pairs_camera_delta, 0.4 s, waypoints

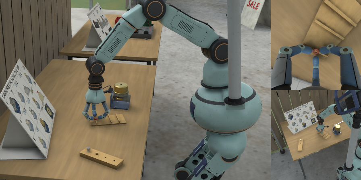R -181 128 1850, -3 92 39, 24 38 -89, 24, tips 0 -20 133, 17 10 133, -17 10 132. Base. Camera 852, 4 -92 -38

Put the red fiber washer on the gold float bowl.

position x=-1 y=+4 z=+2 grip=-1 thumb thumb_x=+0 thumb_y=+0 thumb_z=+0 index index_x=-1 index_y=+0 index_z=+0 middle middle_x=+0 middle_y=+0 middle_z=+0 | base forward=+0 left=+0 turn_left=+0.0
